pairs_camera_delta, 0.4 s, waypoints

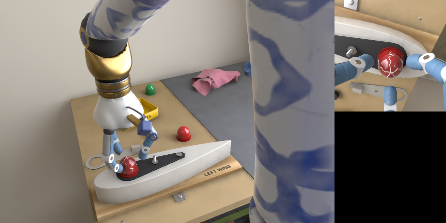R -84 91 554, 5 85 52, -99 12 -9, 48, tips 0 -32 146, 27 16 146, -28 16 147. Base. Camera 1306, -5 -85 -52

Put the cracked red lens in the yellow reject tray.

position x=+1 y=+19 z=+11 rotation rx=+0.1 ry=-0.1 rz=+0.0 grip=-12 thumb thumb_x=+0 thumb_y=+6 thumb_z=+0 index index_x=-5 index_y=-3 index_z=+0 middle middle_x=+7 middle_y=-4 middle_z=+0 | base forward=+0 left=+0 turn_left=+0.0
